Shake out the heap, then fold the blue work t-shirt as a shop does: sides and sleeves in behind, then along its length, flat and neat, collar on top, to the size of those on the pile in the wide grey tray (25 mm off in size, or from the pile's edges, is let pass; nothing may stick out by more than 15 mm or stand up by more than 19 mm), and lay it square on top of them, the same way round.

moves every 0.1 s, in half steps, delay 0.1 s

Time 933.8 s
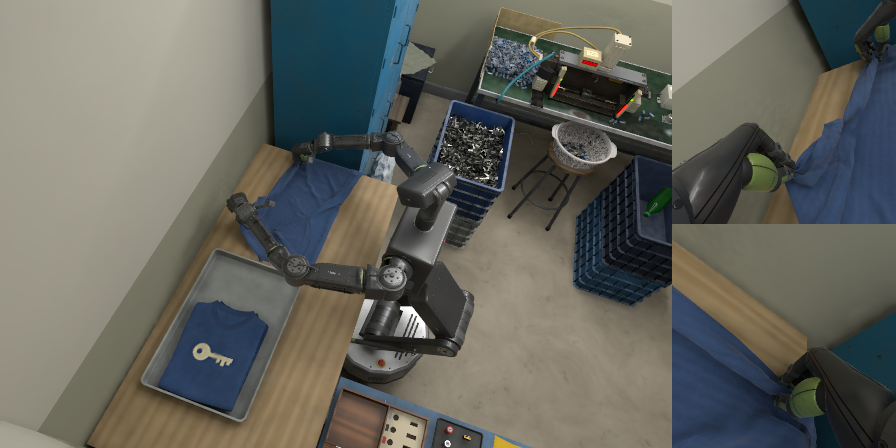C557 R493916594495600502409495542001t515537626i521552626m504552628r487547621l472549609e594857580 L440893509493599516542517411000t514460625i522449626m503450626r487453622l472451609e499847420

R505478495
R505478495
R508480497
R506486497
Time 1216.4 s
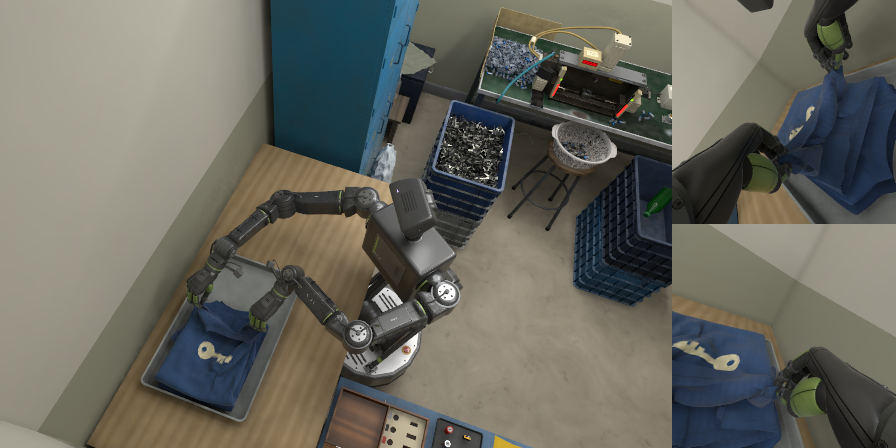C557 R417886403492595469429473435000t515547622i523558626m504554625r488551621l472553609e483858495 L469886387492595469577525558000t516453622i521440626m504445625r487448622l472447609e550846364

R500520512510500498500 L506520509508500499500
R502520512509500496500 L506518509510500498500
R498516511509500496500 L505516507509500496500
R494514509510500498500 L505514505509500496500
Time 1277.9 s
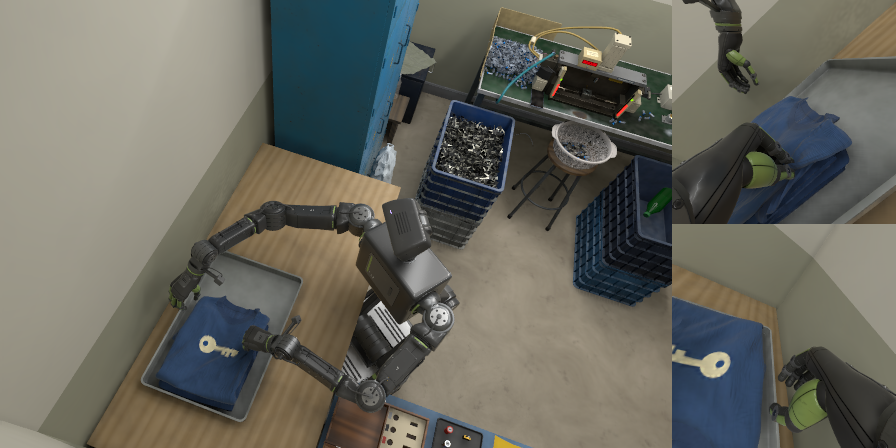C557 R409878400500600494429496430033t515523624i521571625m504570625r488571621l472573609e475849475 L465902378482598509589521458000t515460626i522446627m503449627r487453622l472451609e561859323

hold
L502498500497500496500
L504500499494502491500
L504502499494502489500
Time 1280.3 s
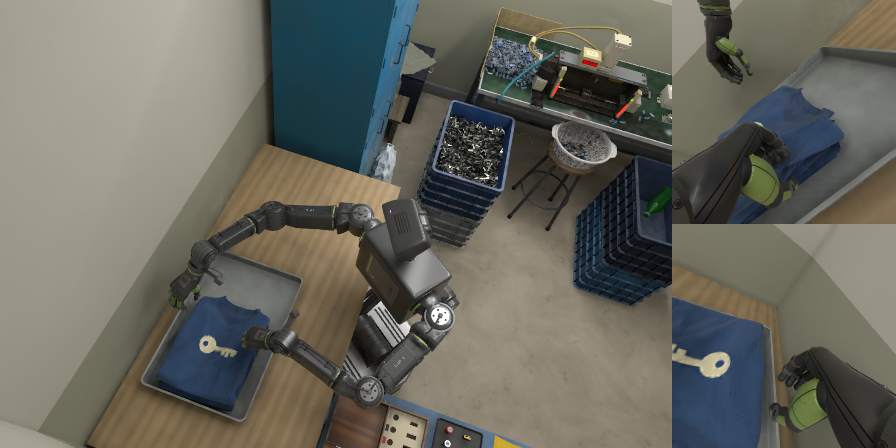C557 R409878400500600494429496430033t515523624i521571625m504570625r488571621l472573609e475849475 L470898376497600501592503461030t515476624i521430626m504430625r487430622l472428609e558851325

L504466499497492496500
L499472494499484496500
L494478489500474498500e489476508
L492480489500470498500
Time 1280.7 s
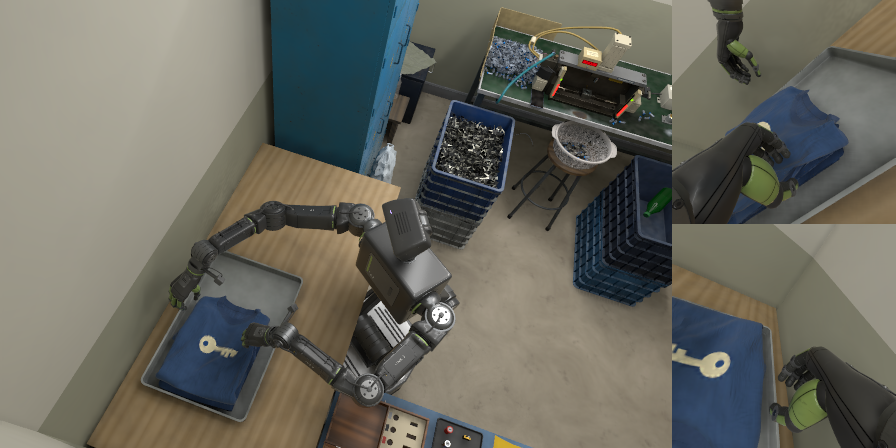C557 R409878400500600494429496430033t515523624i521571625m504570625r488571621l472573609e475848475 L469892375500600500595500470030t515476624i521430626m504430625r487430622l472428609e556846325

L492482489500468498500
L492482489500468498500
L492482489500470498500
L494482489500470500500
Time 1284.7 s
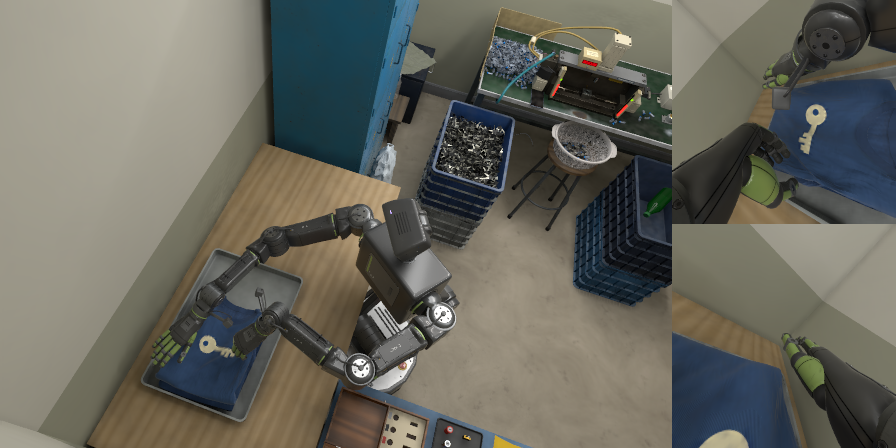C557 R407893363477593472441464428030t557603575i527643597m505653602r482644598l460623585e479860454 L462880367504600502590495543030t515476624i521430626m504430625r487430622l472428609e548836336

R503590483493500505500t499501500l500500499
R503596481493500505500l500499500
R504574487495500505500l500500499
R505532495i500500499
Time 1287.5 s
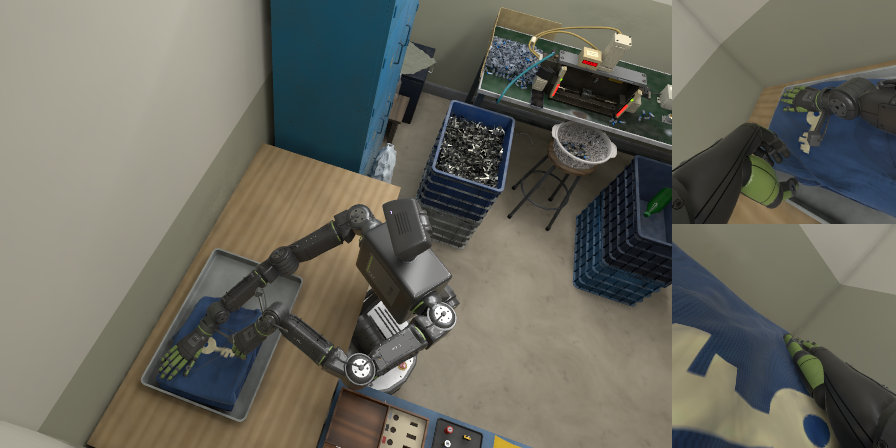C557 R407922358473590466443457430030t555604574i526643598m505654601r482645597l460623586e487872441 L462880367504600502590495543030t515476624i521430626m504430625r487430622l472428609e548836336

R507508503502500500500i501500498
Ri501500498m499498502
Ri501500497
Ri501501496m500498502r501499500
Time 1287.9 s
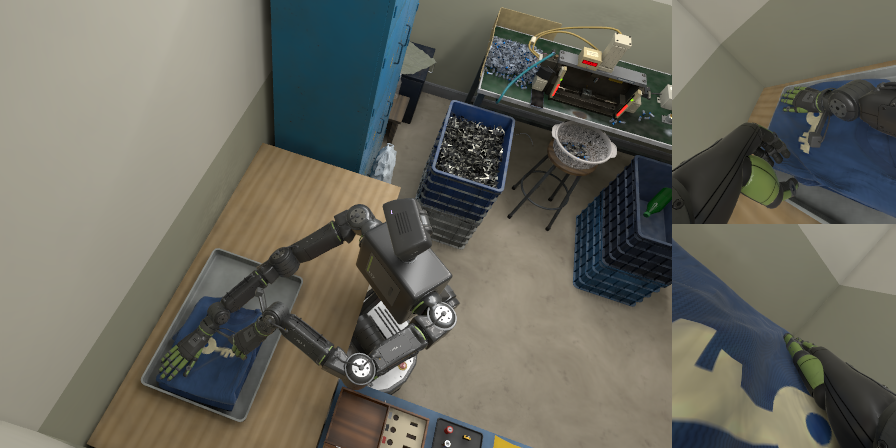C557 R407923358473590466443456430030t555604574i526643597m504654601r482645597l460623586e488872441 L462880367504600502590495543030t515476624i521430626m504430625r487430622l472428609e548836336

R505508503i502502494m500498503
R505510503m500497503
R507510503i501499499m500496504
R507510503i500499502
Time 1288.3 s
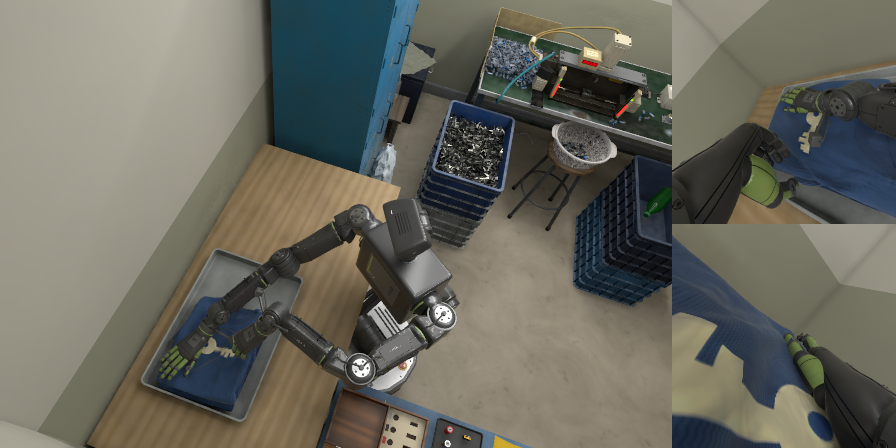C557 R407923358473590466443456430031t555604574i528646591m504655600r483645597l460623586e488872440 L462880367504600502590495543030t515476624i521430626m504430625r487430622l472428609e548836336

R507512505i499498504
R507512505i499498505m500496505r500499501
R507514505i499497505m500495506
Rt501499501i499497506
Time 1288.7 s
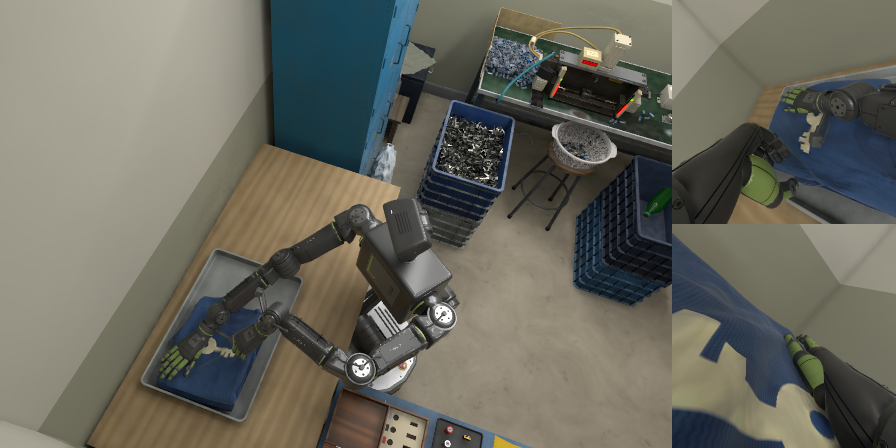C557 R407924358472590466443456430031t555604574i527645594m504655600r483645597l460623586e488872439 L462880367504600502590495543030t515476624i521430626m504430625r487430622l472428609e548836336

R507514505r499499502
R507516505m500494506
Ri499496505m500494507
hold
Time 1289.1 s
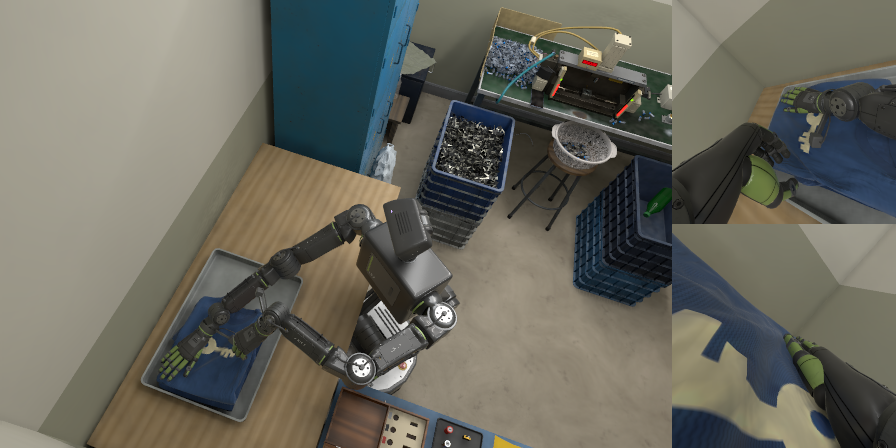C557 R407924358472589465443455431031t555604575i527645596m504654601r482645597l460623586e489872439 L462880367504600502590495543030t515476624i521430626m504430625r487430622l472428609e548836336

R507518505r500499501
hold
Ri500497503m500494507
Ri500497503
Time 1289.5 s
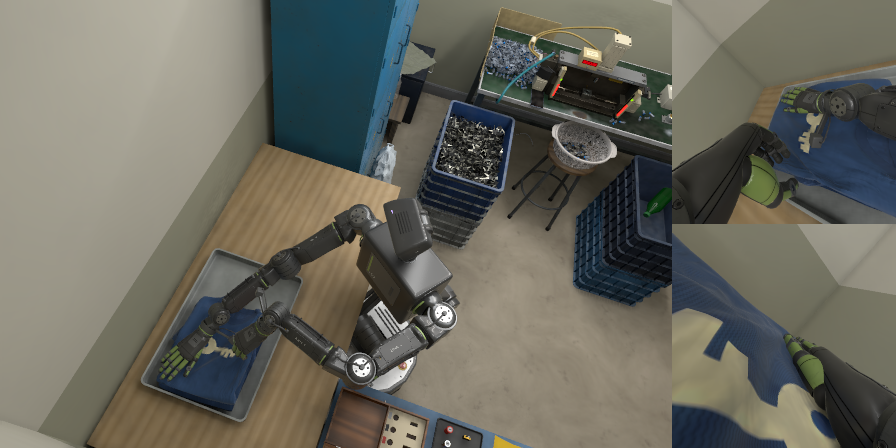C557 R407923358472589465444455431030t555604575i527644597m504654601r482645598l460623586e489872439 L462880367504600502590495543030t515476624i521430626m504430625r487430622l472428609e548836336

Rm500493507
R502498502502500498500i500497502r501500501
R505500503507500495500i500497502m500494506
R507500505511500492500t501500500i500497501
R507492507m500496503r500500499
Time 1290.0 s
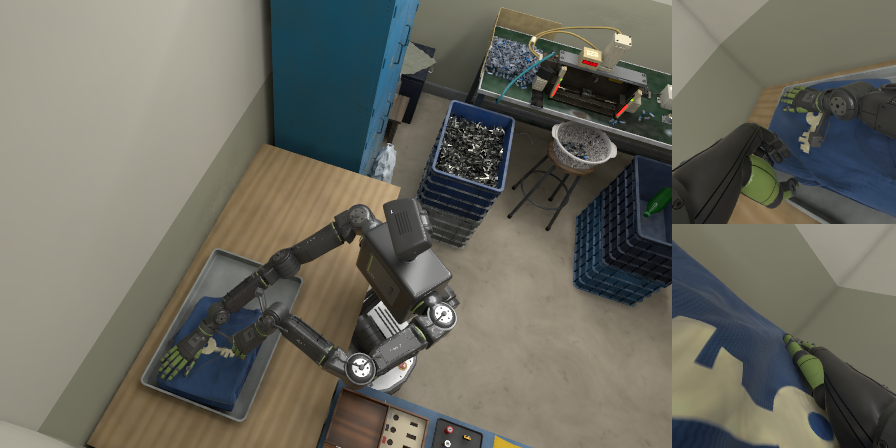C557 R407922358473590466443456430028t556603575i526642599m504652604r483645598l460623586e488872440 L462881367504600502590495543030t515476624i521430626m504430625r487430622l472428609e548836336

R507482505507500495500i500500497
R507468503t501500499i500502496m500497502r500500499
R507456503t499500500i500501498r500499500
R507450503i500500501m501499501r500499500
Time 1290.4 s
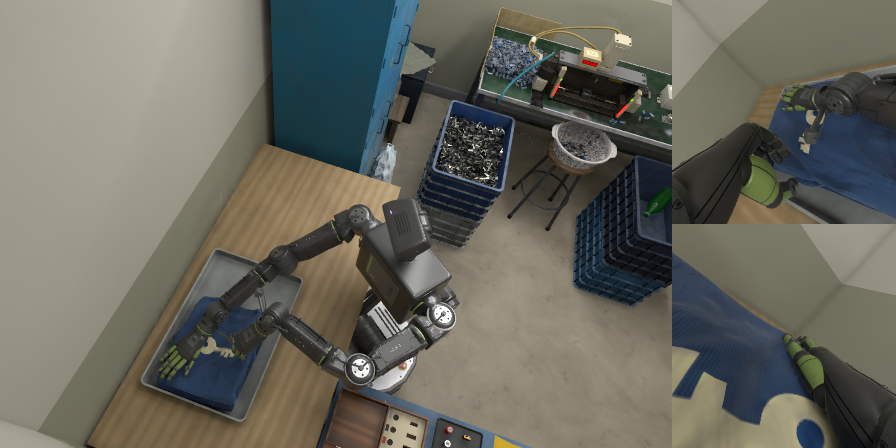C557 R407918358475592469442460429027t557603574i527642596m504649606r483642601l460623586e485870444 L462881367504600502590495543030t515476624i521430626m504430625r487430622l472428609e548836336

R506460501m500502499r499503496
Ri500499502m500503498r499505494
Ri500500501m500503497
R504496501m500503497
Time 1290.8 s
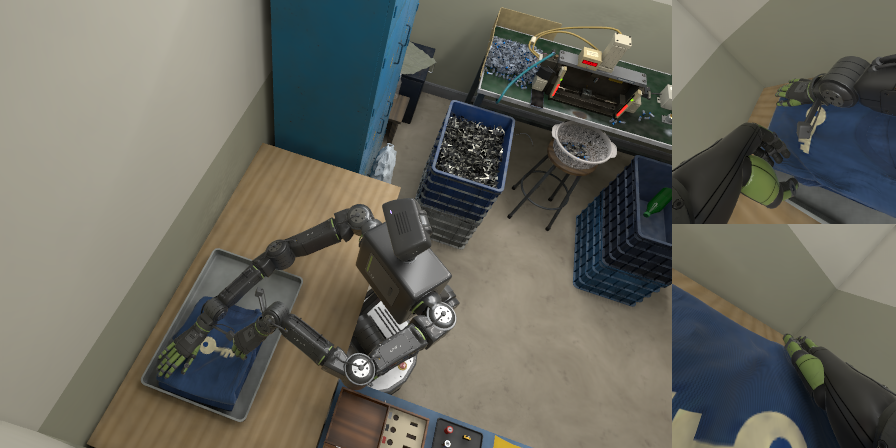C557 R407913359475592469442460429028t556603575i526642598m504651604r483641602l460623586e484868446 L462880367504600502590495543030t515476624i521430626m504430625r487430622l472428609e548836336

Ri500501500
Ri500501499r500499500
Rr500503496
hold
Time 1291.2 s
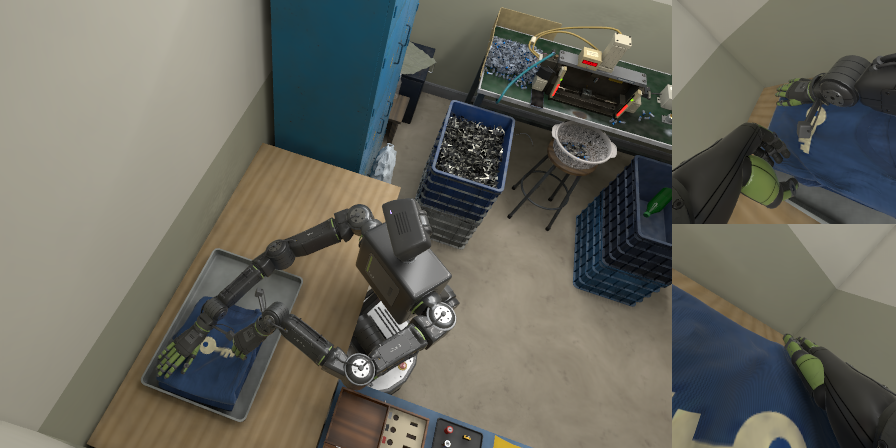C557 R407912359475592469442460429030t556603575i527643597m504654602r483640603l460623586e484868447 L462880367504600502590495543030t515476624i521430626m504430625r487430622l472428609e548836336

R506496501
hold
hold
R514488499r500499500 L534480486500502500500
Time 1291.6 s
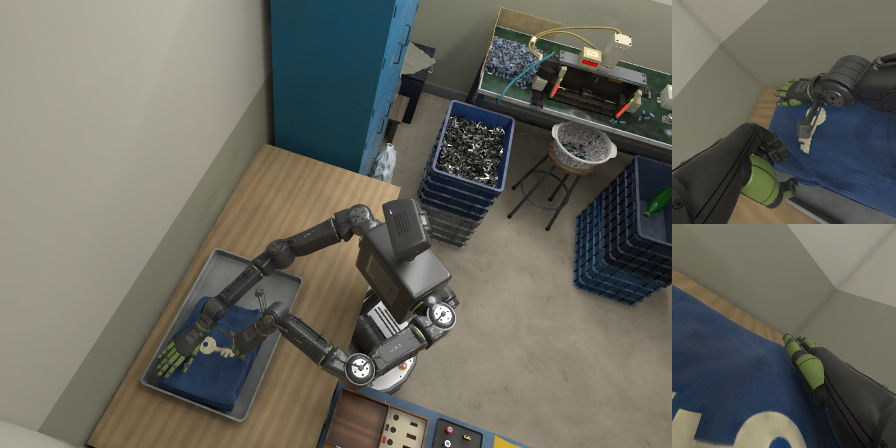C557 R407912359475592469442460429030t556603575i527643597m504654602r483642601l460623586e484868447 L462880367504600502590495543030t515476624i521430626m504430625r487430622l472428609e548836336

R522480496498498502500r500503496 L566462474500504500500
R527474493498496502500 L581452467500504500500
R527476493498496502500 L582454469500504498500
R524476496498498502500e495496517 L578454470500504498500
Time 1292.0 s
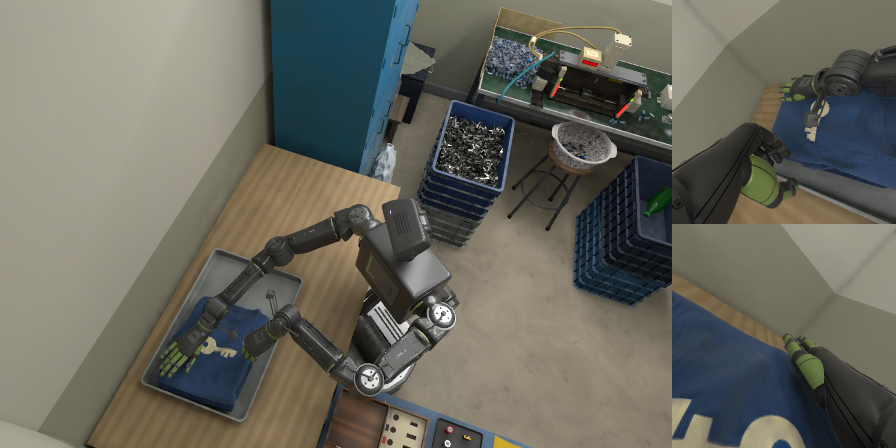C557 R411909358475591468444459428030t556603575i527643597m504654602r483642602l460623586e482869452 L475873362504600502591495541030t515476624i521430626m504430625r487430622l472428609e559832323

R526480495498498502500r499503496 L576458470500504500500
R542484486498496500500 L570470473500506500500e553486458
R563494478500494500500 L564484474500506498500e549492465
R571496477500492500500 L561490477500506498500e549498467
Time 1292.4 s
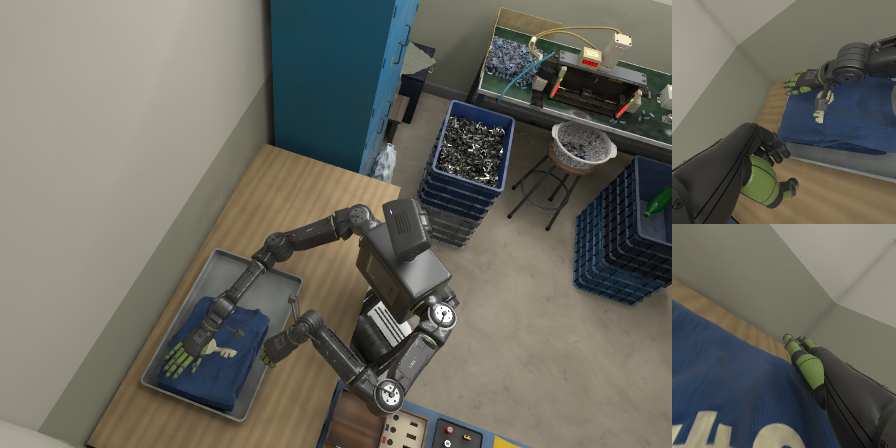C557 R418906355474591466446458427030t556603575i527643597m504654602r483642601l460623586e482871456 L490866356504600501593496538030t515476624i521430626m504431625r487430622l472428609e570830314

R573498477500492500500 L559490477500506500500
R571498477500494500500 L559490479502506500500
R573500477500494500500 L555492480502506498500
R581504473500492500500 L534496488500504498500
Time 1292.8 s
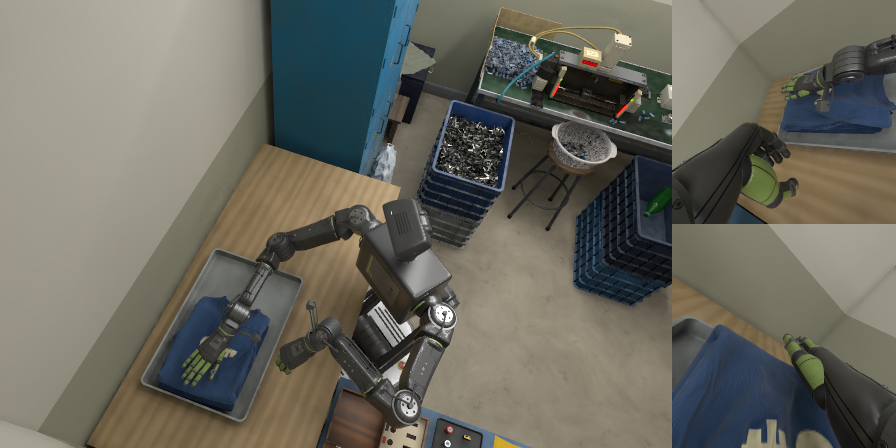C557 R433906351476591465450458425030t556603575i527643597m504654602r482642601l460623586e484876458 L503864351505600502594495533030t515476624i521430626m504431625r487430622l472428609e582830308

R592508471500490500500
R596510471500490498500 L500498502
R590510472500492498500e516522489
R558520483500494500500
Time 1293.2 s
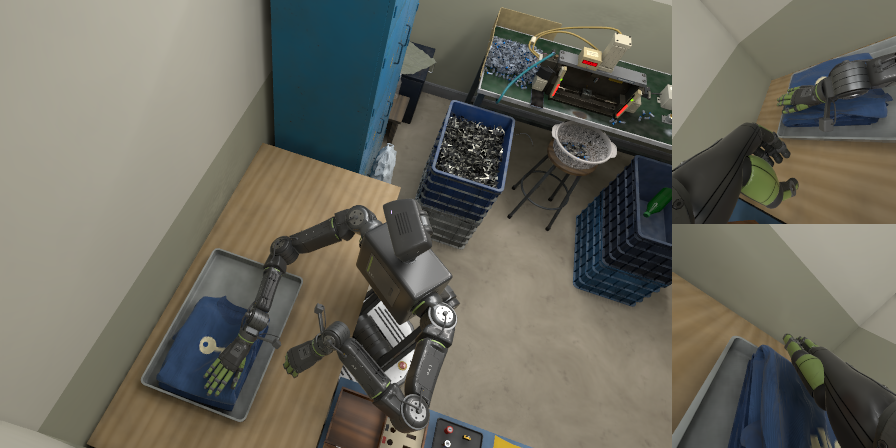C557 R453908344478591463454458422030t556603575i527643597m504654602r482642601l460623586e488882456 L506864350505600501594495532030t515476624i521430626m504431625r487430622l472428609e583830307

R522528496
R502522502
hold
hold
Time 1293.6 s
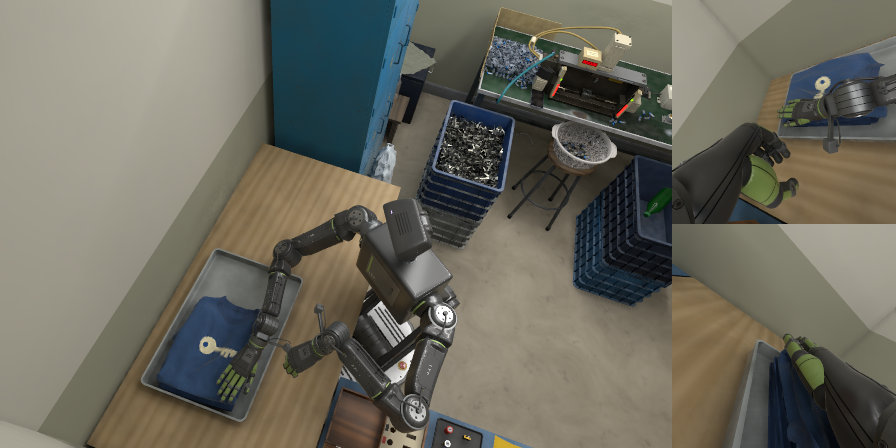C557 R458912343479591463456458421030t556603575i527643597m504654602r482642601l460623586e489884456 L506864350505600501594495532030t515476624i521430626m504431625r487430622l472428609e583830307

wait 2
R500498502
R498498502
R496500503 L501498504
hold
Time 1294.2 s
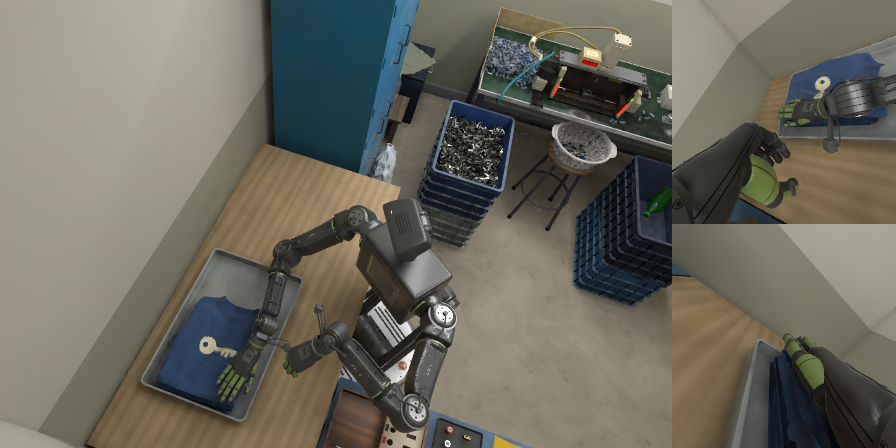C557 R457912343479591463456458421030t556603575i527643597m504654602r482642601l460623586e489884456 L506864350505600501594495532030t515476624i521430626m504431625r487430622l472428609e583830307

hold
hold
R500500502
R500506502
R502510502 L500498502
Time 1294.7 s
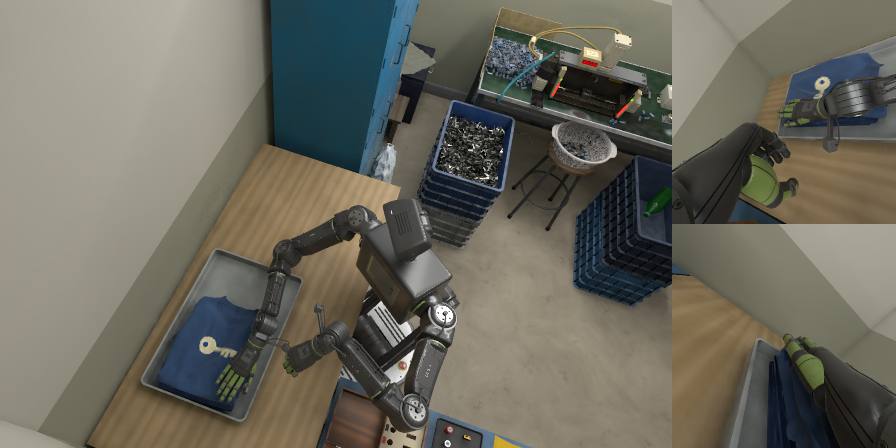C557 R457913343479591463456458421030t556603575i527643597m504654602r482642601l460623586e489884456 L506864350505600501594495532030t515476624i521430626m504431625r487430622l472428609e583830307

R502510502
R502508502
R502508502
R502510500
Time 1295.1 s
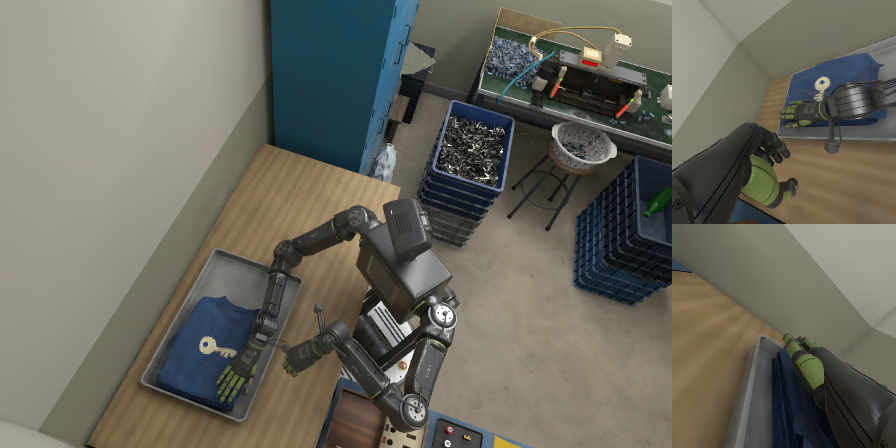C557 R457916343479591463456458421030t556603575i527643597m504654602r482642601l460623586e490885456 L505864351505600501594495532030t515476624i521430626m504431625r487430622l472428609e582830307

R502510500
R502510502
R500510502
R500508502
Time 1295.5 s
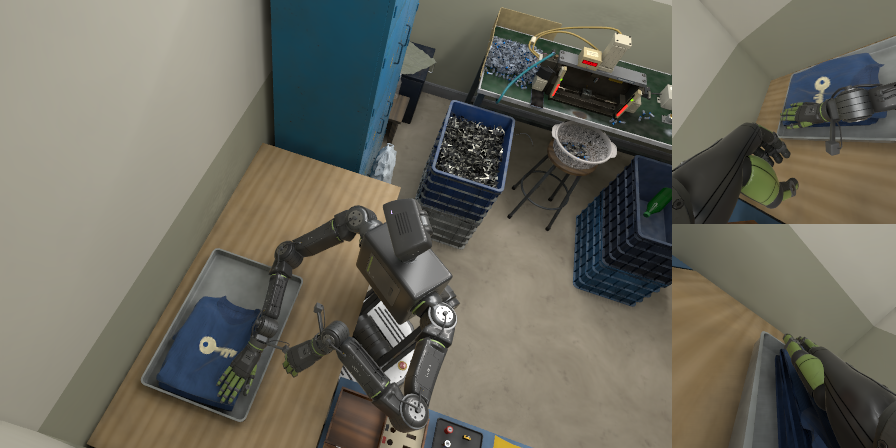C557 R457919343479591463456458421030t556603575i527643597m504654602r482642601l460623586e491886456 L505864351505600501594495532030t515476624i521430626m504431625r487430622l472428609e582830307

R502508502r500499500
R502510502r500503496
R500510502r500504495
R500512502r500505493
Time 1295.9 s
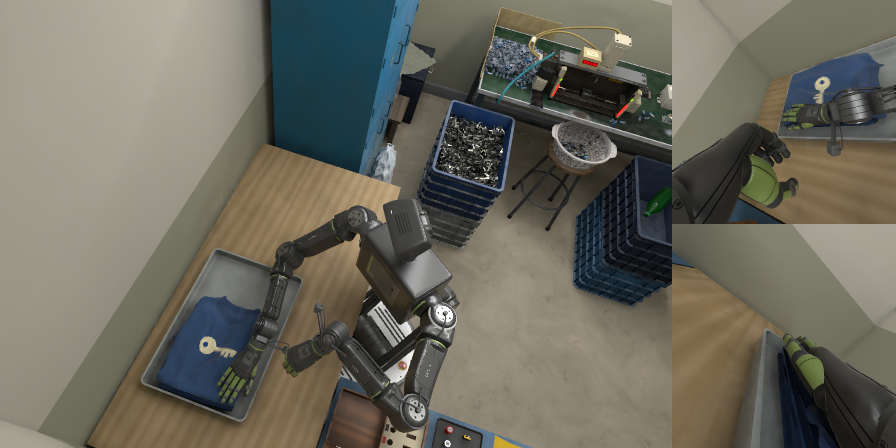C557 R457921343479590463456457421030t556603575i527644596m504654602r483643601l460623586e492887456 L506864351505600501594495532030t515476624i521430626m504431625r487430622l472428609e582830307

R500512502r499504494
R500512502r499501497
R500512502r499501496
R500512502m500498502r499501496
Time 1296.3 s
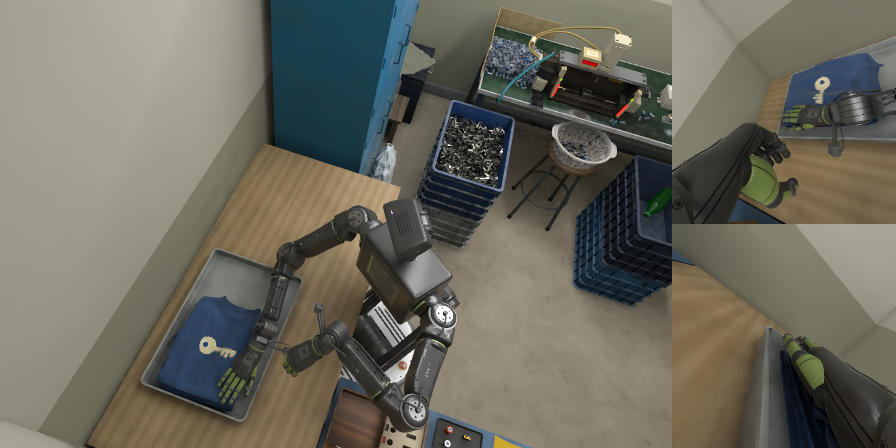C557 R457923343478590462456457421031t556603575i527644596m504655600r483646596l460623585e492888456 L506864351505600501594495532030t515476624i521430626m504431625r487430622l472428609e582830307

R501510504i500499502r499501495l500500499
Rm500497504
Rr499499499
Ri501497503m500496505r499499501
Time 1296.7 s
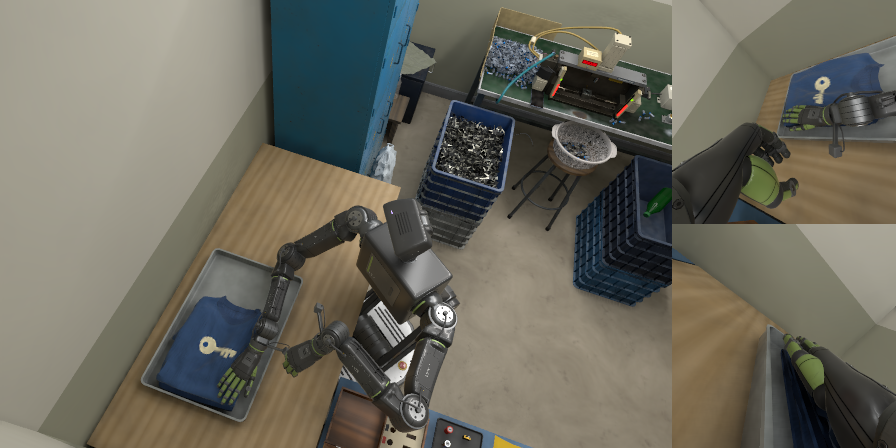C557 R457923343478590462456456421032t556603575i526645595m504656599r482647591l460623584e493889456 L505864350505600501594495532030t515476624i521430626m504431625r487430622l472428609e582830307

Ri501497504m500495506r500499503l500499501
R501508504r500498504
R501512504m500495506r500498504
R503514504i501498502m500494506r500497505l500499501
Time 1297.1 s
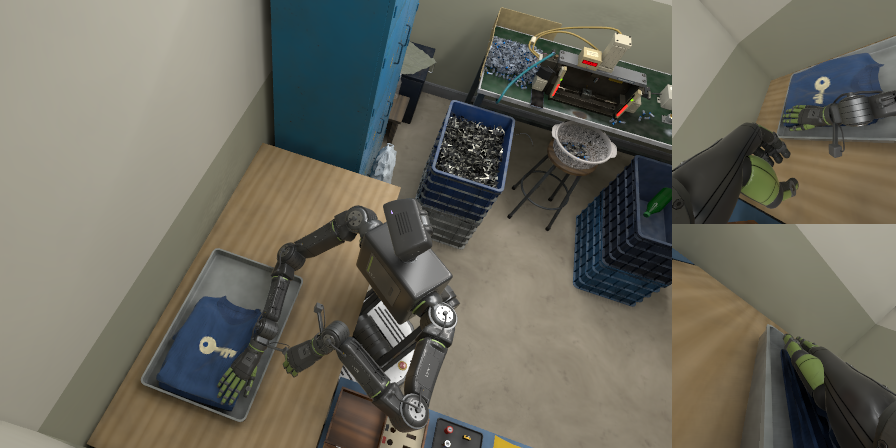C557 R457923343478590462456456422032t556603575i527644596m504655600r482647593l460623584e493889456 L506864351505600501594495532030t515476624i521430626m504431625r487430622l472428609e582830307

R503514504i501499501r500497505
R503516504m500494507r500496506
R503518504i501499500m500494507l500500501
R501518504i501499500
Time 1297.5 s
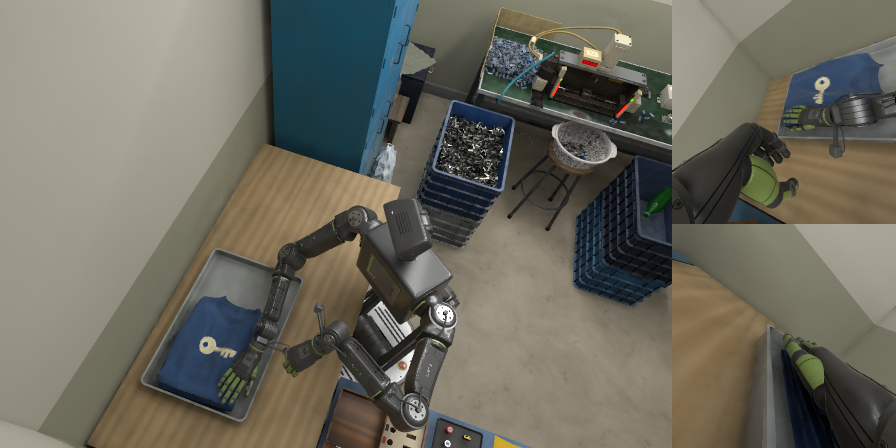C557 R457924342477589461457455422031t556603575i527644597m504655601r482646596l460623584e493889456 L506864351505600501594495532030t515476624i521430626m504431625r487430622l472428609e582830307

R501518506i501499499m500493507r500496505l500499502
R503518506i501499499
R503520506i501499498m500493507
Ri501501497
